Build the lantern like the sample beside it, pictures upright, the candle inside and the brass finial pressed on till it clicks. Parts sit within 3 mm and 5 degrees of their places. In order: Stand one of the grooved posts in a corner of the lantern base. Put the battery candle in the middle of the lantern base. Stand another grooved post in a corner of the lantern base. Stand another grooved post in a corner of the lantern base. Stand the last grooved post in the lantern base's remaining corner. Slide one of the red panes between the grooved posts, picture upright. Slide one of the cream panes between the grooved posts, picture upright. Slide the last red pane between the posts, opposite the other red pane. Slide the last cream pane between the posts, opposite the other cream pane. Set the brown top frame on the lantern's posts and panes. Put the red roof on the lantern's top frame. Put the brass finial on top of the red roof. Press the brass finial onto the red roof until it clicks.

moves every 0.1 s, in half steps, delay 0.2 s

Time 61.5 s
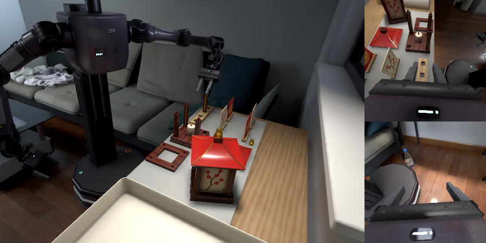C530 R345704468582557500500500400110e300584483 L534602513466567434411500546038e506553614

L526512548
L515522528e499492501
L506526511
L501516504
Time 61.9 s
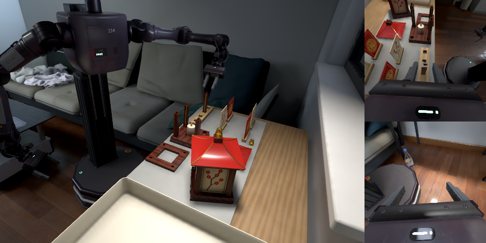C530 R345704468582557500500500400110e300584483 L542603527466567434411500546038e505551617

L497506500
hold
hold
L494508492
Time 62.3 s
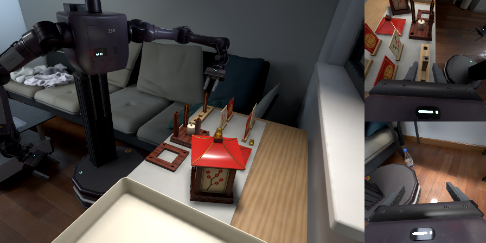C530 R345704468582557500500500400110e300584483 L543607528466567434411500546038e505550617

L487518482
L484524473
L485526472
L485524475
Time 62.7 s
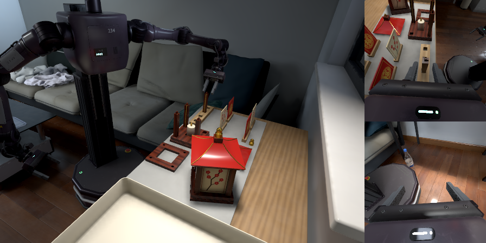C530 R345704468582557500500500400110e300584483 L541609526466567434411500546038e505551616

L487520482
L493510490
hold
hold
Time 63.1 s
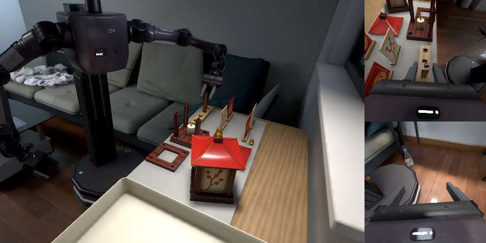C530 R345704468582557500500500400110e300584483 L539614521466567434411500546038e505553615

L499498501500500500462
hold
hold
hold
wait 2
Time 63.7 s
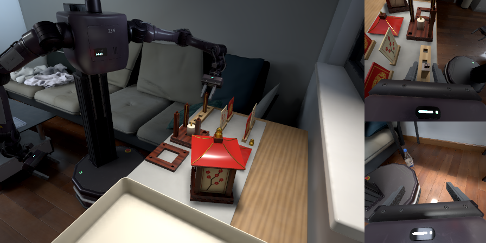C530 R345704468582557500500500400110e300584483 L539614520466567434411500546030e505554615

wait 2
L499496501
L499480501
L497460500
L497448492
